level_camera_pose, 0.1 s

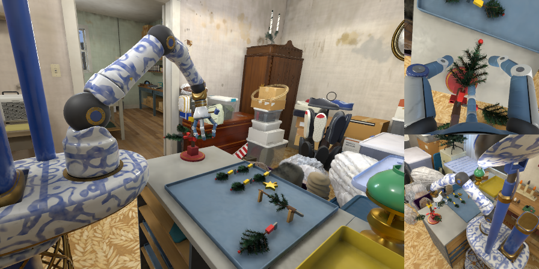R 29 299 948, 18 97 -17, -91 10 -40, 75, tips 0 -47 146, 38 22 147, -40 23 146. Base. Camera 456, 1 29 96, 100 -5 0
R507575487518597483409510460075t500500500i500500500m500500500 B500500500

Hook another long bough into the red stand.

R507576487518597483409510460060t500507499i492495498m508493499
